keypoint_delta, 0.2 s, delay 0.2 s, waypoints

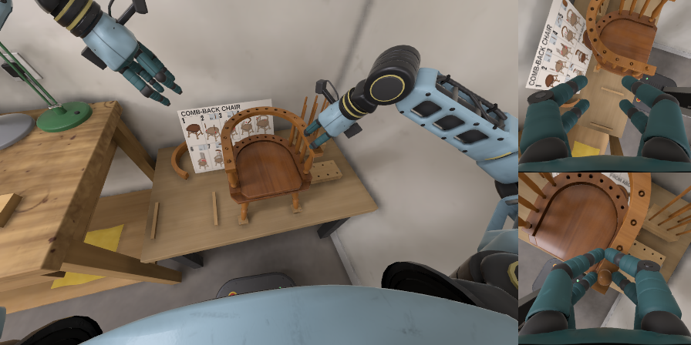R 152 337 363, -29 90 33, 75 0 66, 0, tips 19 -7 130, 19 7 130, -19 17 131, -19 -17 131. L -205 201 375, 42 88 23, 49 0 -87, 42, tips 18 29 131, 19 -29 131, -19 -29 131, -19 29 131. Base. Head -8 54. Camera 715, 0 81 58, 100 0 0

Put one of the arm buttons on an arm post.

R500500500492499493508500507t500490501i500510501m500502500r500498500 L501499501501502494496502502t500501500i500500500m500499500r500501499 B500500500 E502500
